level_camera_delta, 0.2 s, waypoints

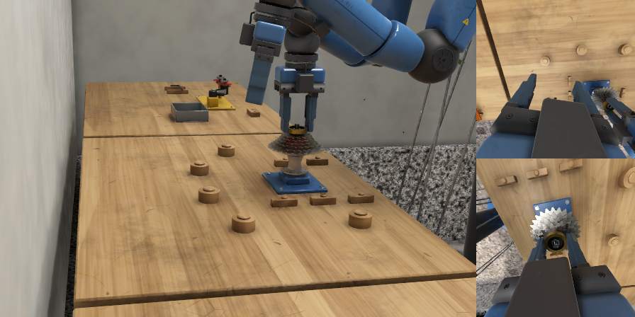R 133 300 1319, 0 100 0, -98 0 -21, 43. L 36 196 1106, -18 98 -4, 4 4 100, 75. Base. Camera 430, 1 27 96, 100 -3 0

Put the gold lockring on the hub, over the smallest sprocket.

R500502500500502500488 L500500500 B500500500
